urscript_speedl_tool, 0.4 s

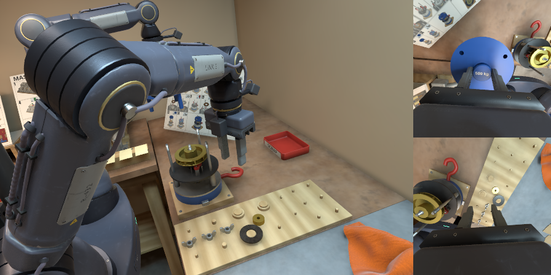R 13 331 534, 0 100 0, 70 0 -71, 42. L -189 212 892, 0 100 0, 28 0 -96, 43. Base. Camera 525, -7 45 89, 99 16 0

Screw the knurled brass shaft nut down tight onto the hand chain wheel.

speedl(in_tool([0.003, 0.121, 0.180, 0.00, 0.00, -0.54]), a=5) # right
rq_move(158) # right
speedl(in_tool([0.000, 0.000, 0.000, 0.00, 0.00, 0.00]), a=5) # left
rq_move(177) # left
set_base([0.000, 0.000, 0.000])
